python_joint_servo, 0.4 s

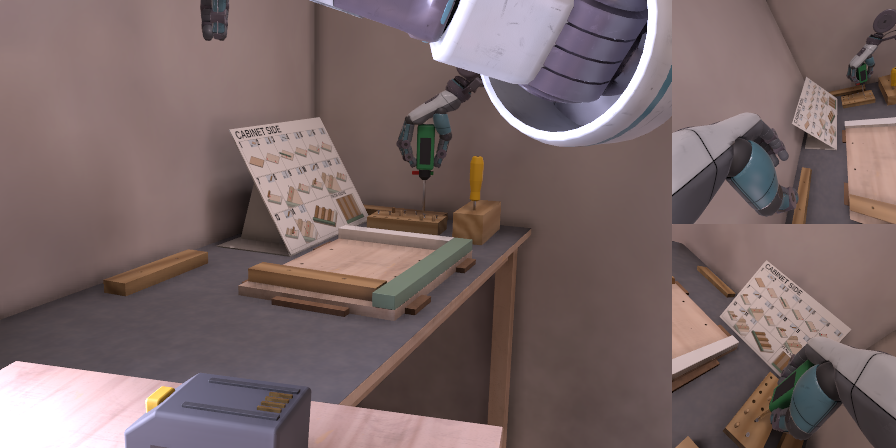R joints 114 49 -99 68 113 -50 -33, 899 -344 1029, 1 0 -100, 72 69 1, 36, tips 22 28 153, 31 83 155, 7 85 155. L joints 144 59 -102 101 97 -68 19, 731 278 1314, 0 1 -100, -91 41 0, 46, tips 21 -25 153, 29 -91 154, 6 -92 155. Torso joints 485. Base. Camera -450 855 1259, 80 -56 -21, -57 -82 0
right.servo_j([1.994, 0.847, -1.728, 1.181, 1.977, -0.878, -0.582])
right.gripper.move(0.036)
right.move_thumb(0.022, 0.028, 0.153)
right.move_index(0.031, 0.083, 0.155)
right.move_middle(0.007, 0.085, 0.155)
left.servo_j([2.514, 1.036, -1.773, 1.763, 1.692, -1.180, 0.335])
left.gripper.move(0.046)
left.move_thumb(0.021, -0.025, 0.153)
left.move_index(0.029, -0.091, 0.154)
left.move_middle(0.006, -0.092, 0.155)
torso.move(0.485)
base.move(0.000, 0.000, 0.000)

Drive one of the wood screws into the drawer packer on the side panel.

right.servo_j([1.983, 0.846, -1.727, 1.177, 1.977, -0.872, -0.587])
right.gripper.move(0.021)
right.move_thumb(0.025, 0.062, 0.143)
right.move_index(0.030, 0.061, 0.147)
right.move_middle(0.006, 0.073, 0.151)
left.servo_j([2.514, 1.032, -1.773, 1.759, 1.693, -1.181, 0.334])
left.gripper.move(0.047)
left.move_thumb(0.022, -0.024, 0.153)
